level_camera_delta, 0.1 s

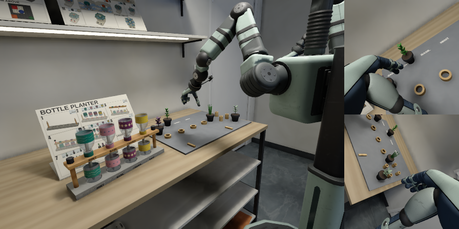R 653 85 1065, 0 100 1, -91 -1 42, 81, tips 13 -10 103, 18 89 104, 3 90 105, -11 90 102. L 96 219 959, 17 96 22, 73 3 -68, 81, tips 13 8 104, 20 -86 105, 6 -87 105, -9 -34 56. Base. Camera 1218, -2 28 96, 100 5 0

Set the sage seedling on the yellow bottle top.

R500500500 L543508535503512497500t500500500i500500500m500500500r500500500 B500500500
